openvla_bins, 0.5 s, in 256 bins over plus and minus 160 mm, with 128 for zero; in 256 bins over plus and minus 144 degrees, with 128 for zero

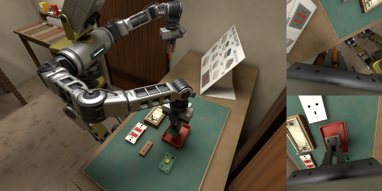R 138 131 699, 5 73 68, 83 35 -43, 13. L 148 -245 886, 5 73 69, -97 20 -14, 15. Base. Camera 668, -5 -73 -68

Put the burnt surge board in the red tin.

130 157 155 128 128 128 1 128 128 128 128 128 128 0 128 128 128
